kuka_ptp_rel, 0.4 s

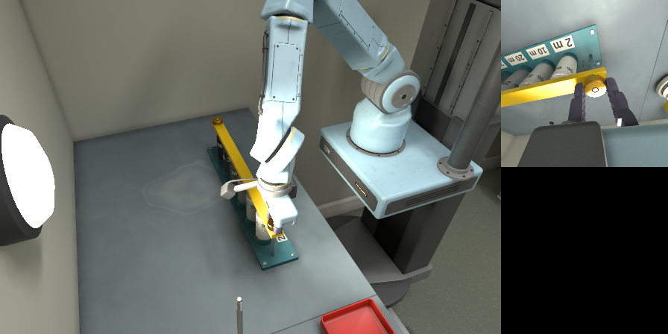R joints 3 40 42 113 -53 49 -126, 475 210 130, 0 0 -100, 6 100 0, 29. Torso joints 502. Camera 710 698 736, -27 -71 -65, -94 35 0

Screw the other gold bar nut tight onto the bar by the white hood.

PTP_REL {A1 -7.43, A2 -3.47, A3 -9.50, A4 1.22, A5 10.57, A6 -4.93, A7 41.68}
GRIP(19.0)
